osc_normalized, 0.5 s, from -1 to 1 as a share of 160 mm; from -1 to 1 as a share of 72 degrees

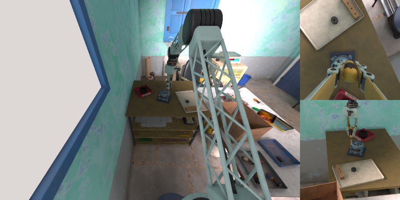R 998 23 219, 0 -1 -100, -83 56 0, 29. Base. Camera 64 211 837, 75 1 -66, 1 -100 0

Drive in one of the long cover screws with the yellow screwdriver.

[0.001, 0.001, 0.000, -0.001, -0.003, -0.605, 1.00, 0.000, 0.000, 0.000]
